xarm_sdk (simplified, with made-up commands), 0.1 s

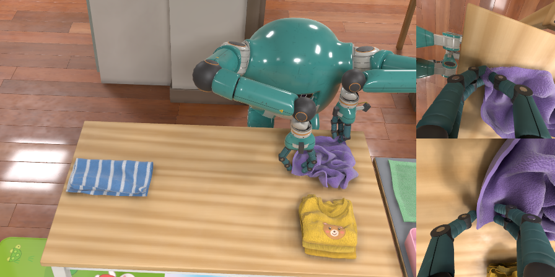R 513 -28 799, 0 5 -100, 1 100 5, 28, tips 0 -23 146, 12 23 146, -12 22 146. L 364 128 798, 0 0 -100, 97 23 0, 0, tips 0 12 145, 12 -3 148, -12 -6 147. Base. Camera 1680 -295 1993, -73 -1 -68, -3 100 2
right.set_servo_cartesian([512.8, -28.5, 799.1, 177.0, 0.0, 179.6])
right.set_gripper_position(190)
right.move_thumb(0.0, -23.1, 145.5)
right.move_index(11.5, 22.7, 145.9)
right.move_middle(-11.5, 21.6, 146.2)
left.set_servo_cartesian([364.3, 127.8, 797.8, -179.8, -0.3, 103.3])
left.set_gripper_position(0)
left.move_thumb(0.0, 12.0, 145.4)
left.move_index(11.5, -3.1, 147.6)
left.move_middle(-11.5, -5.9, 147.3)
base.move(0.0, 0.0, 0.0)

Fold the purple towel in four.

right.set_servo_cartesian([512.8, -25.7, 796.1, 177.6, -0.2, 179.6])
right.set_gripper_position(143)
right.move_thumb(0.0, -18.2, 145.5)
right.move_index(11.5, 19.1, 146.9)
right.move_middle(-11.5, 17.6, 146.7)
left.set_servo_cartesian([364.0, 128.2, 795.6, -179.5, -0.4, 103.3])
left.move_thumb(0.0, 1.1, 141.0)
left.move_index(11.5, 7.6, 142.4)
left.move_middle(-11.5, 2.9, 143.3)
base.move(0.1, 0.0, 0.0)
